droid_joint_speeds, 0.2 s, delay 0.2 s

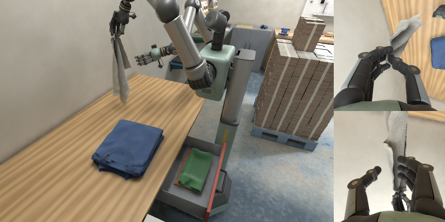R joints 144 2 -106 129 -70 -34 113, 510 93 1226, 89 33 -33, -35 94 -1, 38, tips 0 -28 145, 23 27 147, 0 27 147, -23 27 147. L joints 156 17 -126 76 -78 40 118, 608 174 1381, 46 0 -89, -82 38 -43, 0, tips 0 5 143, 23 -2 144, 0 -13 148, -23 -3 144. Torso joints 726. Base. Camera -118 1136 1635, 31 -77 -55, -92 -40 3

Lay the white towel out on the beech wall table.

[0.08, -0.35, -0.31, -0.31, 0.14, 0.02, 0.19, 0.70, 0.000, 0.000, 0.000, 0.000, 0.000, 0.000, 0.000, 0.000, 0.000, 0.000, 0.000, 0.000, -0.01, 0.01, 0.01, 0.02, 0.01, -0.02, 0.02, 1.00, 0.000, 0.000, 0.000, 0.000, 0.000, 0.000, 0.000, 0.000, 0.000, 0.000, 0.000, 0.000, 0.006, 0.000, 0.000, 0.00]
